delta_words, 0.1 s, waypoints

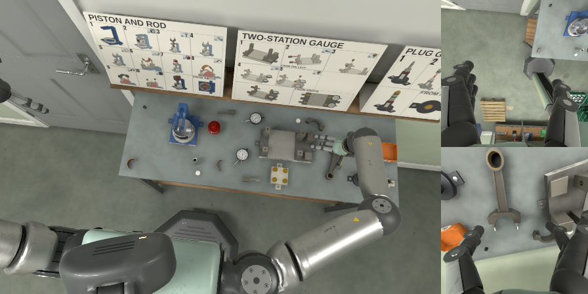R 486 1213 329, 5 99 15, -94 0 35, 106, tips 0 -63 145, 23 102 129, 0 61 147, -23 101 131. L -578 797 343, 0 100 0, 99 0 -12, 126, tips 0 76 145, 23 -74 147, 0 -74 147, -23 -74 147. Base. Camera 1307, 0 96 27, 100 0 0

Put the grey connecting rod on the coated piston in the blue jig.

R right 20 down 13 away 7 tipaway 0 open 1t500500500i500500500m500500500r500503497 L left 1 B500500500
